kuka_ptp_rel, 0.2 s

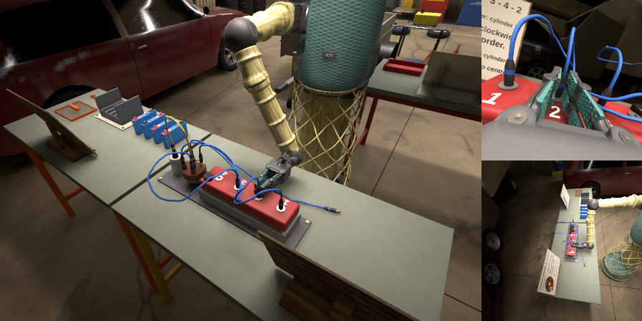R joints 98 5 27 101 10 98 153, 841 -85 145, 97 -23 2, -23 -97 0, 14. Torso joints 827. Camera 1478 141 815, -71 -33 -63, -40 92 -4

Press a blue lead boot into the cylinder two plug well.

PTP_REL {A1 -0.50, A2 -0.08, A3 -0.05, A4 -0.40, A5 -0.16, A6 0.06, A7 0.08}
GRIP(0.3)
